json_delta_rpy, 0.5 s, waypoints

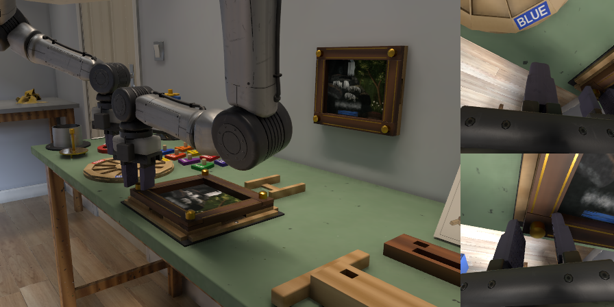R 212 98 52, 0 0 -100, 2 -100 0, 36. L 280 230 99, 0 0 -100, 0 -100 0, 0. Base. Camera -458 -497 325, 85 47 -23, 48 -88 0

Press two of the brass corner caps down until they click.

{"right": {"position": {"x": -12.8, "y": -27.5, "z": 30.4}, "rotation": {"roll": -0.1, "pitch": -0.2, "yaw": -3.6}, "grip": 0.00}, "left": {"position": {"x": -26.0, "y": -50.5, "z": -5.3}, "rotation": {"roll": 0.0, "pitch": 0.0, "yaw": -9.0}}}
